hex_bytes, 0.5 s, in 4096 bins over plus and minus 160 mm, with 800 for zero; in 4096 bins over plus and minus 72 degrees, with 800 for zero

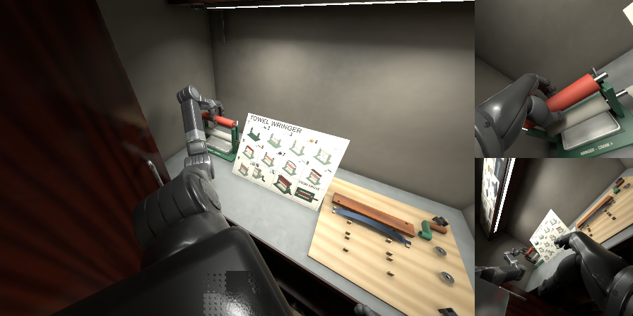R 197 407 -12, -68 -6 73, 73 -3 68, 96, tips 15 -12 123, 21 106 124, 4 106 125, -13 107 122, -28 104 102. L -101 398 764, 15 97 22, -52 26 -81, 33, tips 15 -22 124, 23 -69 125, 5 -70 125, -10 -43 56, -22 -42 51. Base. Head 63 41. Camera 589, 0 66 75, 100 0 0

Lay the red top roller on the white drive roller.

8008008008008008000008008008008008008008008008008008008008008008007FD82589A8017FF7F9CFB800800800800800800800800800800800800800800800800800800800800
